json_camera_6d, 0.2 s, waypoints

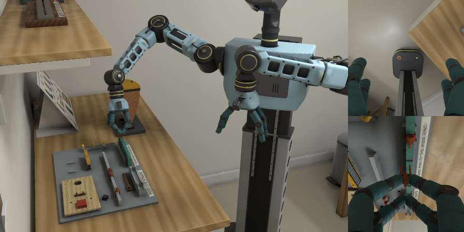R -218 61 1567, 11 99 7, 95 -13 29, 5, tips 19 -11 129, 19 10 130, -19 4 130, -19 -6 130. L 202 44 1137, 1 91 41, -90 -17 40, 112, tips 19 66 131, 19 -66 131, -19 -66 131, -19 66 131. Base. Camera 822, -1 -91 -41
{"right": {"position": [-0.218, 0.061, 1.567], "rotation": [-0.300, -0.037, 0.953, 0.947, -0.127, 0.294], "gripper": 0.005, "thumb": [0.019, -0.011, 0.129], "index": [0.019, 0.010, 0.130], "middle": [-0.019, 0.004, 0.130], "ring": [-0.019, -0.006, 0.130]}, "left": {"position": [0.202, 0.044, 1.137], "rotation": [-0.432, 0.377, -0.819, -0.902, -0.171, 0.397], "gripper": 0.112, "thumb": [0.019, 0.066, 0.131], "index": [0.019, -0.066, 0.131], "middle": [-0.019, -0.066, 0.131], "ring": [-0.019, 0.066, 0.131]}, "base": [0.000, 0.000, 0.000]}

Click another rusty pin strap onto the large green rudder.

{"right": {"position": [-0.215, 0.064, 1.578], "rotation": [-0.301, -0.040, 0.953, 0.946, -0.137, 0.293], "gripper": 0.000, "thumb": [0.019, 0.004, 0.122], "index": [0.019, -0.015, 0.116], "middle": [-0.019, -0.022, 0.113], "ring": [-0.019, 0.020, 0.114]}, "left": {"position": [0.202, 0.045, 1.137], "rotation": [-0.432, 0.375, -0.820, -0.902, -0.170, 0.397], "gripper": 0.112, "thumb": [0.019, 0.066, 0.131], "index": [0.019, -0.066, 0.131], "middle": [-0.019, -0.066, 0.131], "ring": [-0.019, 0.066, 0.131]}, "base": [0.000, 0.000, 0.000]}
